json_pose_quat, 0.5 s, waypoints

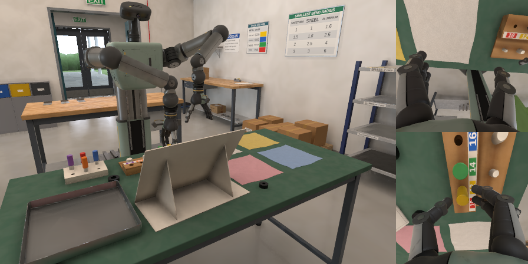R 515 12 101, -2 -4 -100, -100 -1 2, 39, tips 0 -29 145, 23 27 147, 0 28 147, -23 101 131. L 427 230 195, 0 0 -100, 0 -100 0, 126, tips 0 76 145, 23 -74 147, 0 -74 147, -23 -74 147. Base. Camera 1600 -456 537, -82 48 -30, 50 86 0
{"right": {"position": [0.515, 0.012, 0.101], "rotation": [0.018, 0.710, -0.704, 0.007], "gripper": 0.039, "thumb": [0.000, -0.029, 0.145], "index": [0.023, 0.027, 0.147], "middle": [0.000, 0.028, 0.147], "ring": [-0.023, 0.101, 0.131]}, "left": {"position": [0.427, 0.230, 0.195], "rotation": [0.001, 1.000, 0.000, -0.001], "gripper": 0.126, "thumb": [0.000, 0.076, 0.145], "index": [0.023, -0.074, 0.147], "middle": [0.000, -0.074, 0.147], "ring": [-0.023, -0.074, 0.147]}, "base": [0.000, 0.000, 0.000]}

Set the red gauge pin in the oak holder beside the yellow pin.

{"right": {"position": [0.512, 0.005, 0.125], "rotation": [0.018, 0.715, -0.699, 0.002], "gripper": 0.038, "thumb": [0.000, -0.028, 0.145], "index": [0.023, 0.026, 0.146], "middle": [0.000, 0.027, 0.147], "ring": [-0.023, 0.102, 0.129]}, "left": {"rotation": [0.000, 1.000, 0.000, -0.001]}}
